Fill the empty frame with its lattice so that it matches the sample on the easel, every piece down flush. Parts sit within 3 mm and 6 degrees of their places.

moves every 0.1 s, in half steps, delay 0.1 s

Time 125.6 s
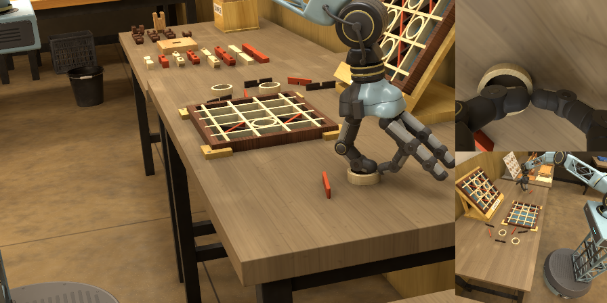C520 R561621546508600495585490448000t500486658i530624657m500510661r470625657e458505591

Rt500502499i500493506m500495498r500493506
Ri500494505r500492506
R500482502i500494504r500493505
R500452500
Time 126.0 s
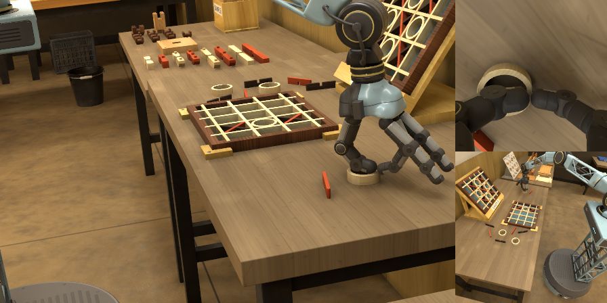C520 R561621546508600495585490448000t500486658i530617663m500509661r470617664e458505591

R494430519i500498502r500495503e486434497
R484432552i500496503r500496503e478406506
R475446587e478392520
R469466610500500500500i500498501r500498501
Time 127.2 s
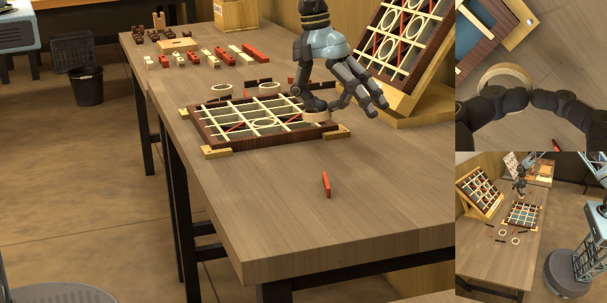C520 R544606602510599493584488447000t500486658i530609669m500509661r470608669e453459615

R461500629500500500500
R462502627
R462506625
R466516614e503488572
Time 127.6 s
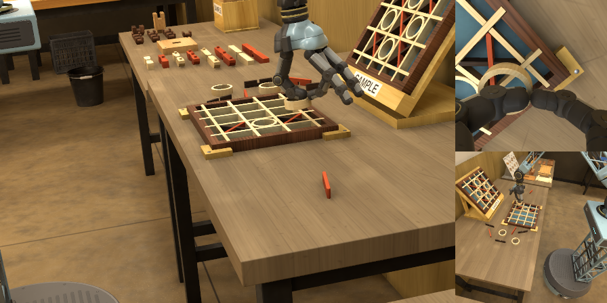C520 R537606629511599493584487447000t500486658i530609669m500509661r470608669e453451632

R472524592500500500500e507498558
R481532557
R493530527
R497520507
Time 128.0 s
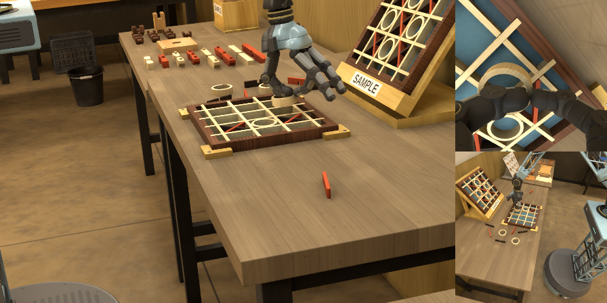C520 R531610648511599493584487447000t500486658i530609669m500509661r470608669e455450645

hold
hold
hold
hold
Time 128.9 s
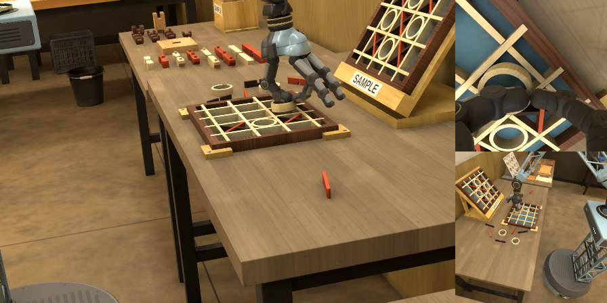C520 R531614649511599493584487447000t500486658i530609669m500509661r470608669e456452646

R498506502
R500508502
R500510500
R500512500
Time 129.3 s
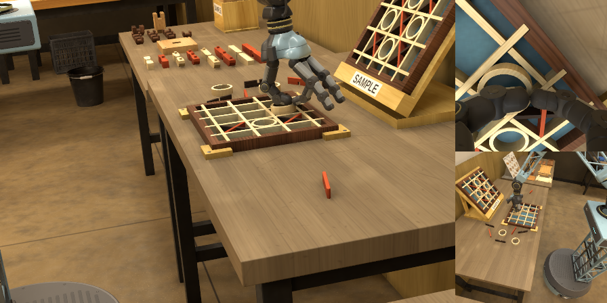C520 R531616650511599493584487447000t500486658i530609669m500509661r470608669e457453646

R500512500
R502512500
R500510500
R500508500
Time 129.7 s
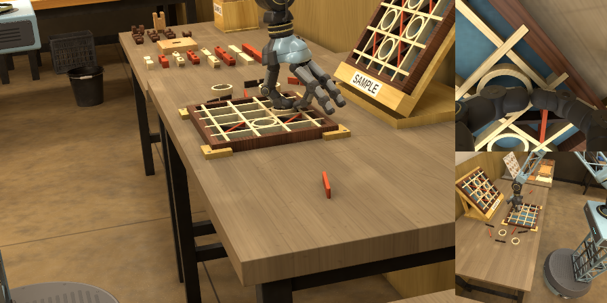C520 R531618649511599493584487447000t500486658i530609669m500509661r470608669e458455646

hold
hold
hold
R500498500t500502499m500498498
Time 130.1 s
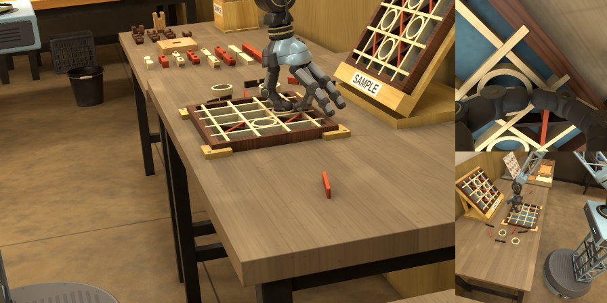C520 R531619649511599493584487447000t500486658i530609669m500509661r470608669e459456647

R500496500t500501500m500499500
R500496500t500499500m500501500
R500496500
Rt500498500m500502500
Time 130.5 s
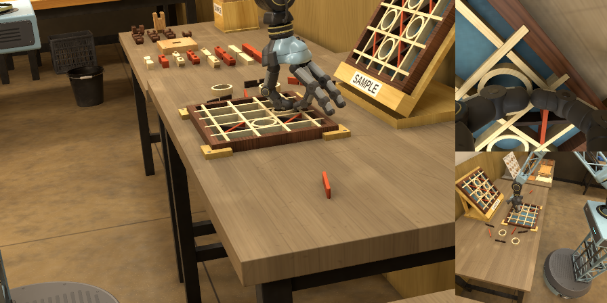C520 R531618649511599493584487447001t500486658i530609669m500509661r470608669e458455647

R500496500500498500500t500498500m500502500
R500490502500488500500t500495500i500502499m500506500r500502499
R501482504500474500500i500509494m500507500r500509494
R503476515500456500500i500512492r500512492
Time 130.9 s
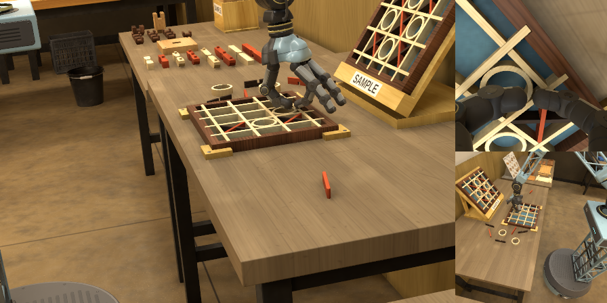C520 R531617650511599494587487452007t500483658i530610668m500513661r470609669e458455646

R508474522500440500500t500499500i500511491r500512491
R510478532502430502500i500508494m500501499r500508493
R511482537502428502500i500505496m500500499r500505496e497510442
R511488539502430502500r500503497e500516447
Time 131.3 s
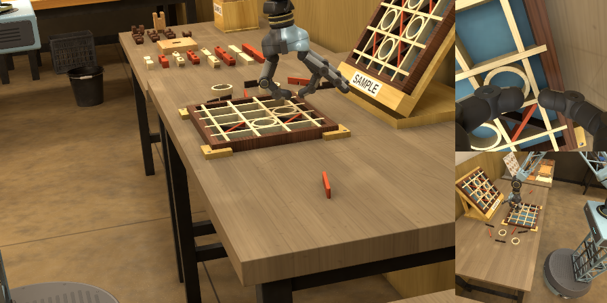C520 R532612655512599499599488494013t500480658i530622659m500517660r470622659e456453638

R513490541500430500500i500501499r500502498e503522454
R513492541500428500500
R513494541500428502500i500501499
R515494541502430502500i500503497
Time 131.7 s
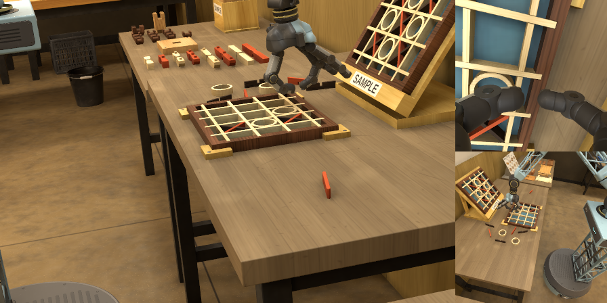C520 R535610664511599504589489545013t500481658i530622659m500517660r470624657e456457629

R512498543502430500500
R513498541500428500500
R511498541500428500500
R514500543500428500500e518546481
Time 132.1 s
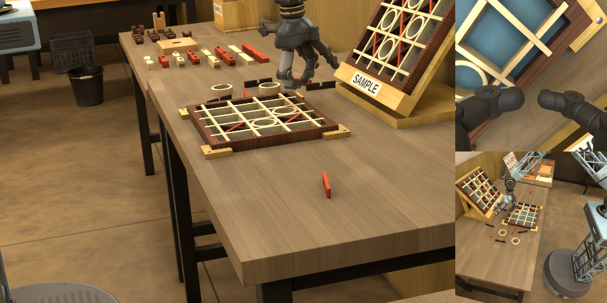C520 R538610672506600508555490583013t500481658i530622659m500517660r470624657e459464623

R512500543500430500500e519548485
R513500541500430500500
R513500547500432500500
R521500573500450500500
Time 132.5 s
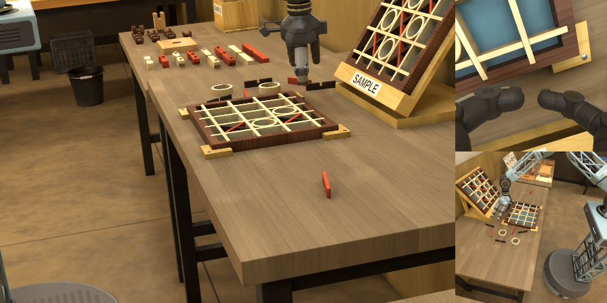C520 R540610681501600509507491599013t500481658i530622659m500517660r470624657e462474620

R529502603500470500500
R537506625e536544588
R539510627498496500500e535550596
R535522615e529552593
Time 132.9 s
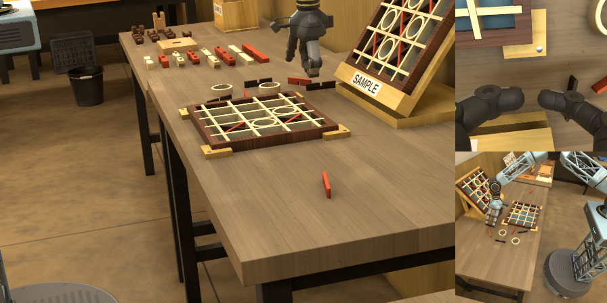C520 R547610703499600509487491599013t500481658i530622659m500517660r470624657e469482632

R529532595e522550579
R517538560e513542549
R507538526
R501524504
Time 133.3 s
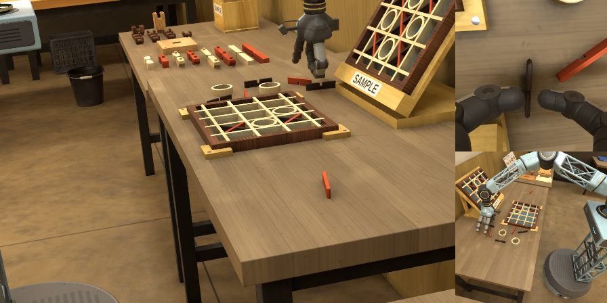C520 R552617720499600508487492599013t500481658i530622659m500517660r470624657e474494648

hold
hold
hold
hold
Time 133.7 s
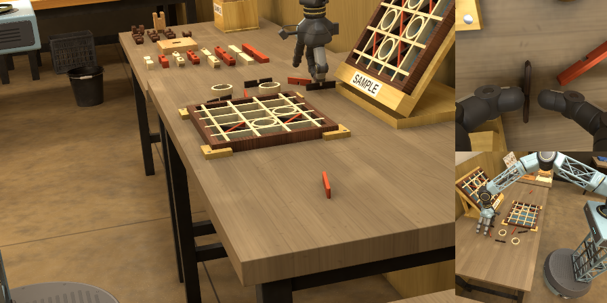C520 R552619720499600508487492599013t500481658i530622659m500517660r470624657e475496649

hold
R500500498
hold
hold
R498500500
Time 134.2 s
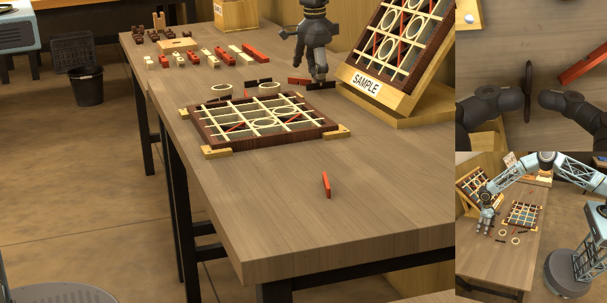C520 R552619720499600508487492599013t500481658i530622659m500517660r470624657e475495649

hold
hold
R500510500t500504500i500502498m500497500
R500520500t500505500m500495500
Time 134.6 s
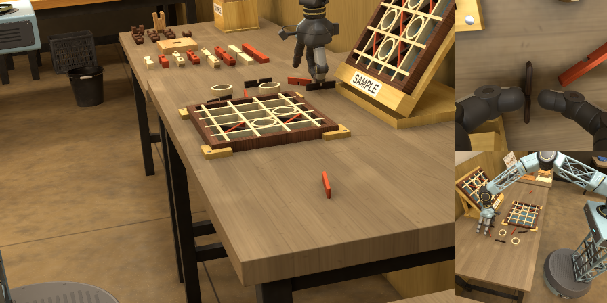C520 R552619720499600508487492599013t500481658i530622659m500517660r470624657e475495649

R500518500t500505500
Rt500504500m500495500
Rt500504500m500495500
Rt500504500m500495500
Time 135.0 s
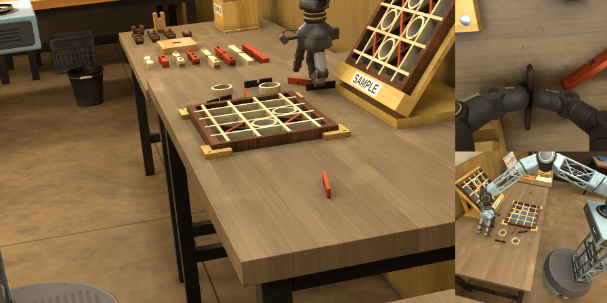C520 R552622720499600508487492599002t500486658i530621660m500512660r470624657e475497649

Rt500504499m500496500
Rt500500499m500498499
Rt500501498i500500499m500496497r500496503
Ri500498502r500494505
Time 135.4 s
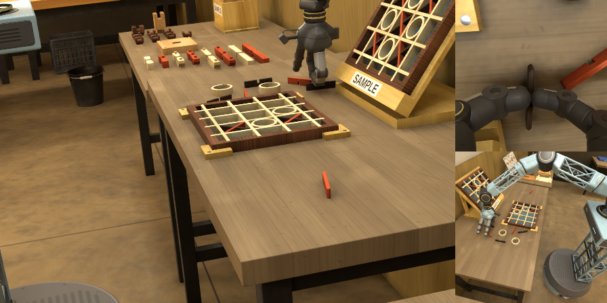C520 R552622720499600508487492599000t500487659i530621660m500510661r470624657e475497649

R500496500t500503498i500497503m500495497r500494505
R500472500i500498501m500496498r500495504
R494448497500502500500i500498501r500494504
R468436488500514502500i500498502r500494504
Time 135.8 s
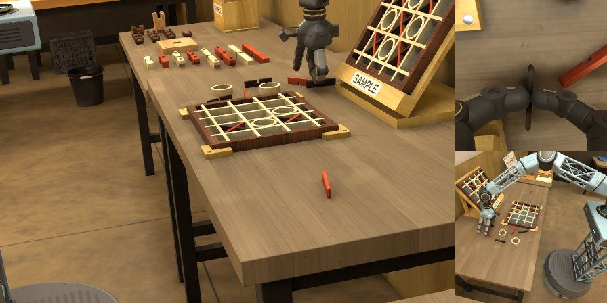C520 R552618720500600509487492599000t500487658i530616664m500510660r470618662e475496649

R438442472499528504500i500494504r500495504
R423462443501536504500e466414441
R423484412501538504500i500497502r500497503e463424426
R429500391501538504500i500497502r500495503e462436422
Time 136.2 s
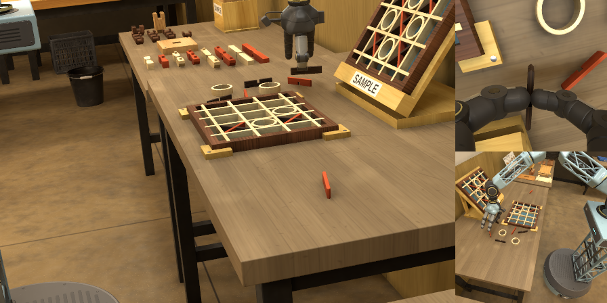C520 R540609712500600509507491599000t500487658i530611668m500510660r470612666e469479642

R436502386501538506500e461444425
R440502387501538506500e460452429
R444504388501538506500e460456433
R450508397501534504500
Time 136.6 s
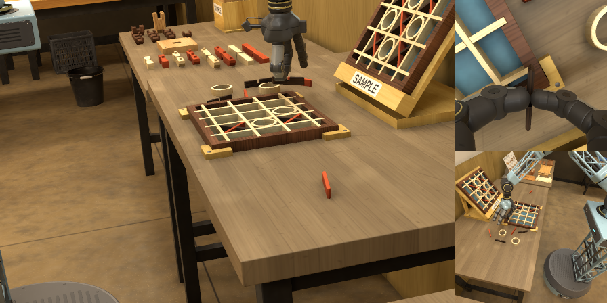C520 R526609689500600510534491594000t500487658i530609669m500510660r470608669e461467627

R458512411501528504500
R470520441501520504500
R484524466500512502500
R494518489
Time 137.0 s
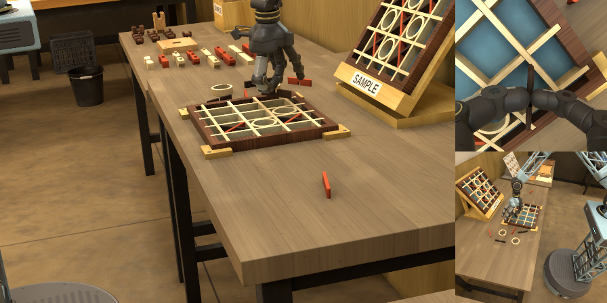C520 R518612673500599511551490585000t500487658i530609669m500510660r470608669e455461617

R498506498500502500500
hold
hold
hold
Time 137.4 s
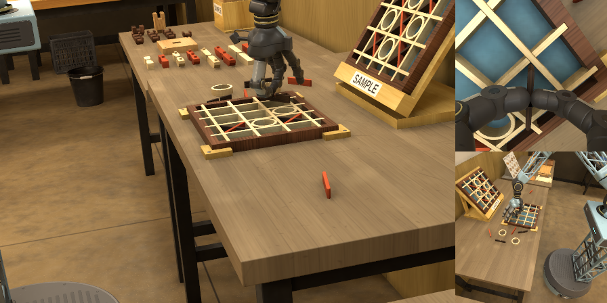C520 R518614672500599511552490585000t500487658i530609669m500510660r470608669e455461616

R500502500
R500506500
R500508500500502500500
R500508500
R500504498
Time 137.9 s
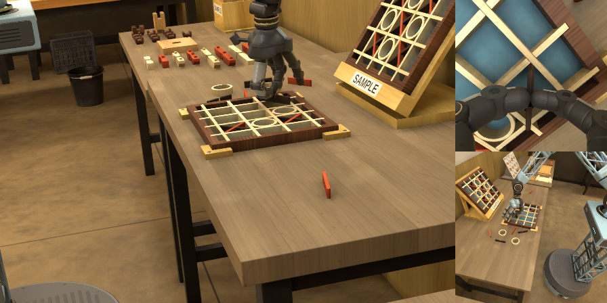C520 R518615672500599511553490584000t500487658i530609669m500510660r470608669e455462617

R502504498
R502506498
R502508500
R500510502
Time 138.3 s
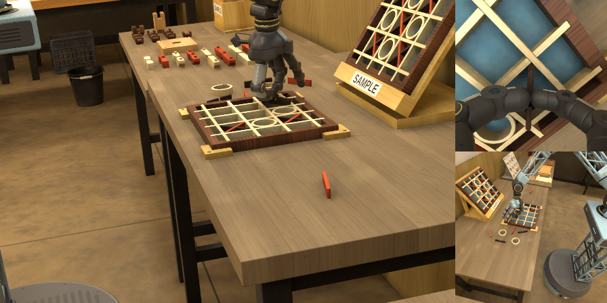C520 R518616671500599511553490584000t500487658i530609669m500510660r470608669e456463617

R500510502
R500510502500500498500
R500510502
R498510502
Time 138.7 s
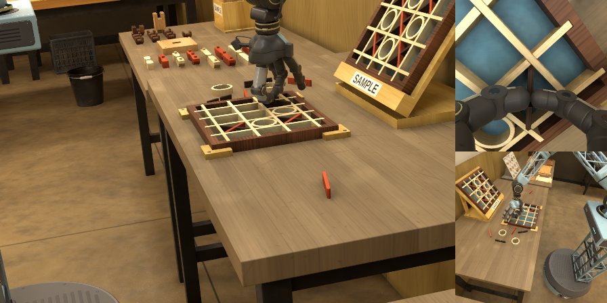C520 R518618672500599511553490584000t500487658i530609669m500510660r470608669e457464617

R498510500498500500500
hold
hold
hold
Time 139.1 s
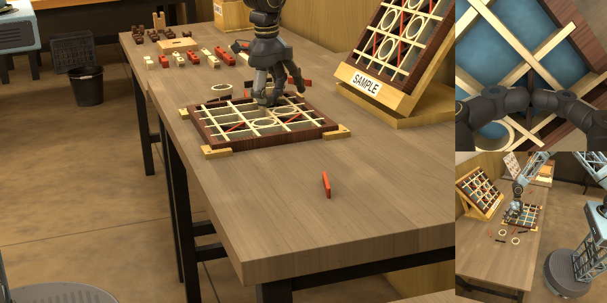C520 R518620672501599511553490584000t500487658i530609669m500510660r470608669e457464619

R500498500t500501499m500498499
Rt500499500m500499500
R500496500m500501500
Rt500499500
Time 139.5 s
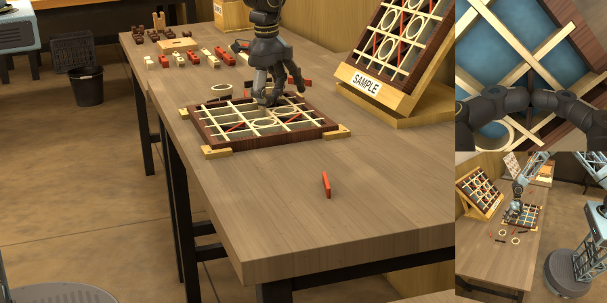C520 R518620672501599511553490584000t500486658i530609669m500510660r470608669e457464619

R500496500t500498500m500502500
R500494502t500495500i500508495m500505500r500508495
R502480509500502500500t500495500i500512492m500507500r500511493
R508466524i500512491r500511492e494484509
